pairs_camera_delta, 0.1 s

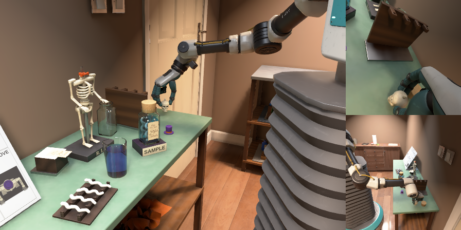R -33 -53 1229, -2 94 34, -95 9 -30, 28, tips 15 25 124, 24 68 126, 6 68 125, -10 40 61, -21 40 55. Base. Camera 427, 2 -94 -34

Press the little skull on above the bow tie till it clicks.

position x=-3 y=-31 z=-25 rotation rx=+0.0 ry=-4.2 rz=-1.6 grip=-15 thumb thumb_x=+1 thumb_y=+15 thumb_z=-4 index index_x=-1 index_y=-9 index_z=-2 middle middle_x=+0 middle_y=-8 middle_z=-3 ring ring_x=+0 ring_y=+0 ring_z=-2 little little_x=+0 little_y=+0 little_z=-2 | base forward=+0 left=+0 turn_left=+0.0
